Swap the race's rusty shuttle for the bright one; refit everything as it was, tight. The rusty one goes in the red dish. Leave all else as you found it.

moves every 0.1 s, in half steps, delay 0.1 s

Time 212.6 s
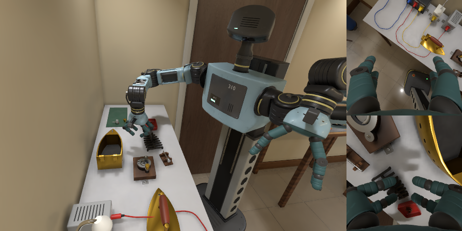C528 R465624430502599511402500520026t518479609i519521609m481521609r481479609e471575501 L566566325469590470426496567112t519566631i519434631m481434631r481566631e655542351

R422500658502476501500
R422502658502478501500
R423502656502478500500
R423504656502478500500
R425506653502478501500
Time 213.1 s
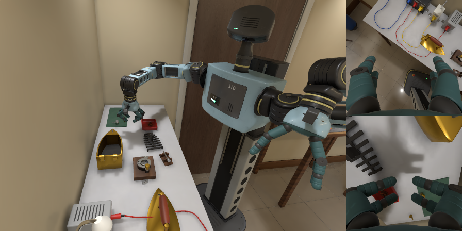C528 R450625462501599511400500505026t518479609i519521609m481521609r481479609e480568526 L566566325469590470426496567112t519566631i519434631m481434631r481566631e655542351

R429516646502478501500
R436526630502480501500
R449536600500486502500
R465542570500490502500
R481540541
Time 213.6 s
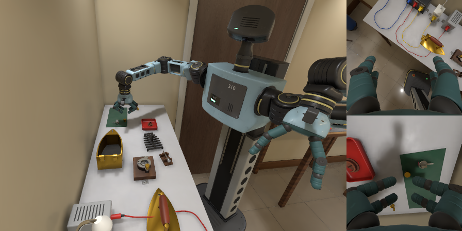C528 R436629489499599512400500491026t518479609i519521609m481521609r481479609e489563537 L566566325469590470426496567112t519566631i519434631m481434631r481566631e655542351

R492532520
R498520509
hold
hold
hold
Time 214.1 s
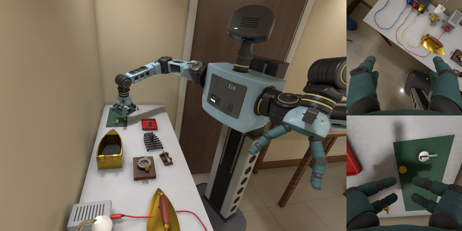C528 R433635494498599512401500488026t518479609i519521609m481521609r481479609e490563538 L566566325469590470426497567112t519566631i519434631m481434631r481566631e655542351

hold
hold
hold
R503498497
hold
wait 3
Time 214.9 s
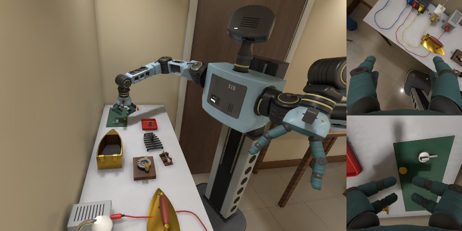C528 R434635494498599512401500488026t518479609i519521609m481521609r481479609e490563538 L566566325469590470426497567112t519566631i519434631m481434631r481566631e655542351

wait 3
R504512501
R504526501502500500500
R506538501
R504540501
R504536501
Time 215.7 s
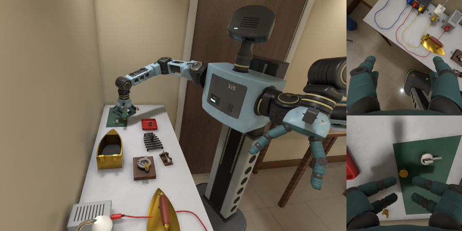C528 R434639494499599513401500488026t518479609i519521609m481521609r481479609e489564537 L566566325469590470426497567112t519566631i519434631m481434631r481566631e655542351

R502528501
R502520501
R502514501t500506500i500494500m500494500r500506500
Rt500503499i500496498m500496498r500504498
Rt500510494i500485491m500485491r500514491
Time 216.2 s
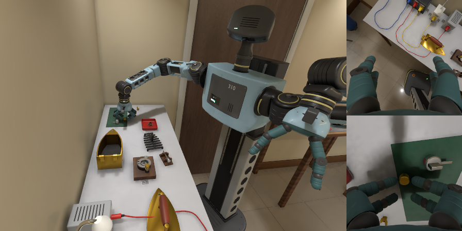C528 R434644494499599513401500488020t518482609i519519609m481518609r481482609e489566536 L566566325469590470426497567112t519566631i519434631m481434631r481566631e655542351

Rt500505500i500495500m500495500r500505500
Rt500498502i500502502
Rt500501500i500498499m500501502r500499502
Rt500510492i500484487m500488490r500512491
Rt500517484i500476475m500479478r500521478
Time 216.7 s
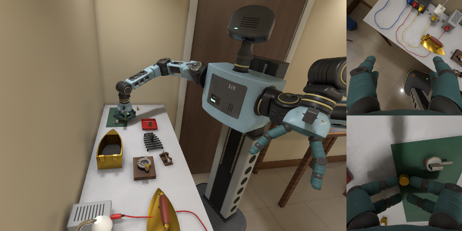C528 R434644494499599513401500488014t518485608i519515608m481511607r481488607e489566536 L566566325469590470426497567112t519566631i519434631m481434631r481566631e655542351

Rt500518481i500475471m500479475r500521475
Rt500517485i500476475m500484485r500516485
Rt500516488i500477479m500486490r500514489
Rt500514490i500480483m500489493r500512492
Rt500511493i500483487m500491495r500509494
Rt500509495i500486490m500494496r500506496
Rt500507496i500488492m500496497r500504497
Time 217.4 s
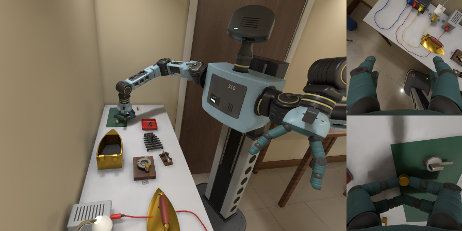C528 R434644494499599513401500488011t519486607i519513607m481505604r481495604e489566536 L566566325469590470426497567112t519566631i519434631m481434631r481566631e655542351

R502496500i500489493m500497498
R502490500t500507496r500503497
R502482500
R502472501
R502462500500498500500m500497498r500503498
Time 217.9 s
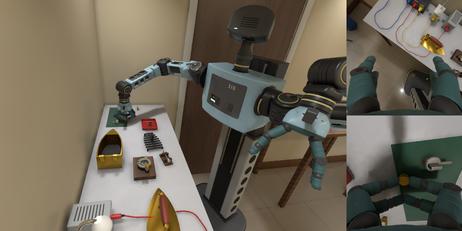C528 R434643494499599513401500488012t519486608i519514608m481505605r481494605e489565536 L566566325469590470426497567112t519566631i519434631m481434631r481566631e655542351

R501450498500496500500i500489493
R506436488502482500500
R510422473501460498500
R515422451499432496500i500488492m500496497r500504497
R521436431499408494500t500509495i500486490m500494496r500506495
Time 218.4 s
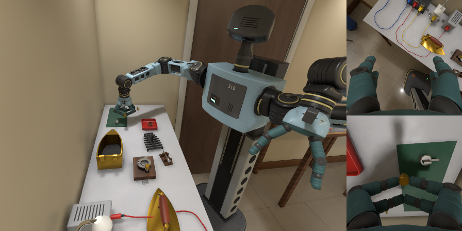C528 R435633492498599513402500480012t519486608i519514608m481505605r481494605e490563538 L566566325469590470426497567112t519566631i519434631m481434631r481566631e655542351

R527458414499390494500t500510494i500484488m500492494r500508494
R531478402499380494500t500511492i500483485m500491492r500510492
R534490398499374494500t500512491i500482484m500490491r500511491e469512466
R537496395499372494500t500513490i500481482m500489490r500512489
R541498394499372494500i500481483r500511490
